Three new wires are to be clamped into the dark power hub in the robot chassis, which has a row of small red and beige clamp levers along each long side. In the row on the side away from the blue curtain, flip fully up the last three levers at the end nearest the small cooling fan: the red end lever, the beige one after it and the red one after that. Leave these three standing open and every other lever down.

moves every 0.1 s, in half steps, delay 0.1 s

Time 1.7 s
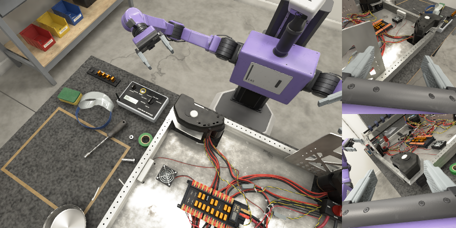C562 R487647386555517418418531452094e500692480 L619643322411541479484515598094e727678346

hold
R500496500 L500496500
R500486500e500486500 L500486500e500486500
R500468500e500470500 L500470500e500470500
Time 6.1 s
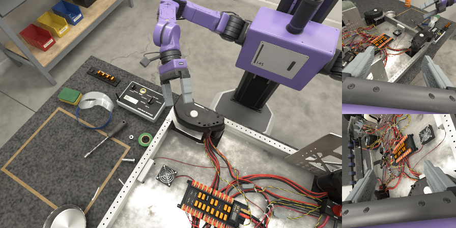C562 R503642332514552416446575538094e500640457 L619611322411541479483515597094e727645346

R524548414516544479500
R524550417516544479500
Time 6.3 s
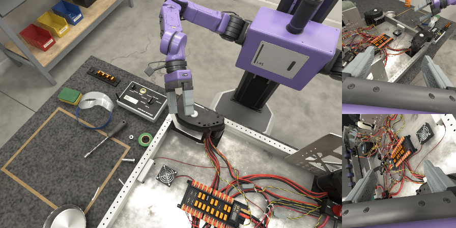C562 R505646325508556418456576547094e501637451 L619611322411541479483515597094e727645346

R524550417513544479500
R524552417513546479500
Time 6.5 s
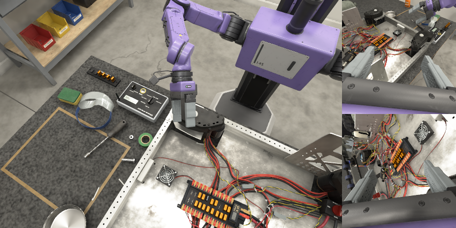C562 R507650318502559420466576555094e503633444 L619611322411541479483515597094e727645346

R523554418511546480500
R523554418511546480500 L500500500
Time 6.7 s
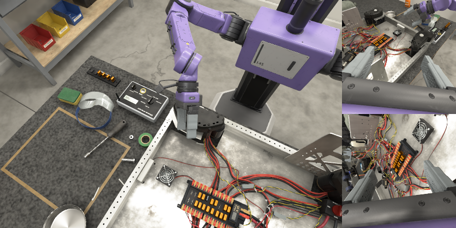C562 R509654311497562422478576561094e506630437 L619611322411541479483515597094e727645346

R523556421510546482500
R523556421507548482500
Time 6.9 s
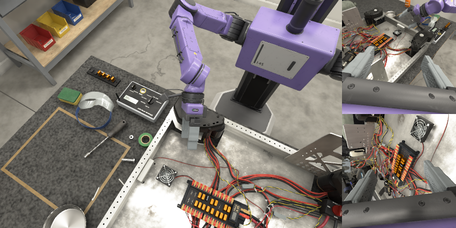C562 R511658305491565425490574566094e509628430 L619611322411541479483515597094e727645346

R520554426506546483500
R518552434504542484500
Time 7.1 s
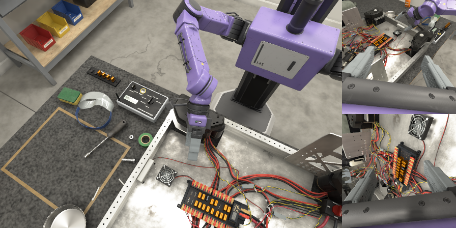C562 R513663299485568428502573569094e514627422 L619611322411541479483515597094e727645346

R516546445503536489500
R513540453501532490500
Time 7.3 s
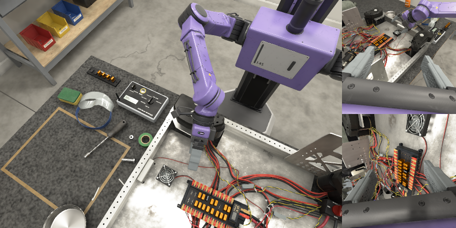C562 R514667293479570432514571569094e518628414 L619611322411541479483515597094e727645346

R510532465501526493500
R507524473500520494500
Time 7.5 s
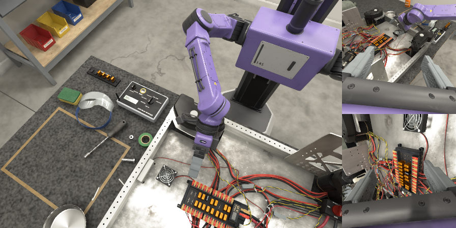C562 R516671289475571434522570568094e522629409 L619611322411541479483515597094e727645346

R506514483
hold
